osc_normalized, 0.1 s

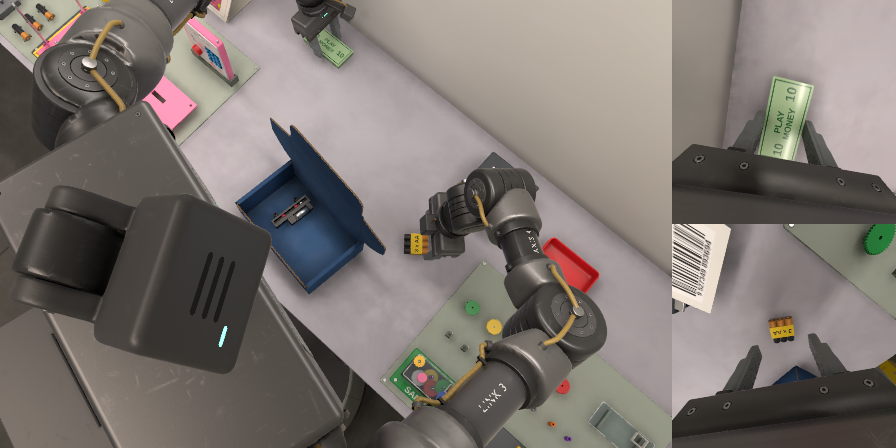R 442 -11 83, -16 10 -98, -53 -85 0, 65. L 531 496 17, 9 -21 -97, -97 -25 -4, 51. Base. Camera 144 -151 1222, 14 22 -97, 84 -55 -1

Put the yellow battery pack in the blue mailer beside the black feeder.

[0.000, 0.000, 0.000, 0.004, 0.001, -0.006, -0.19, 0.000, 0.000, 0.000, 0.000, 0.000, 0.000, 0.16, 0.000, 0.000, 0.000]
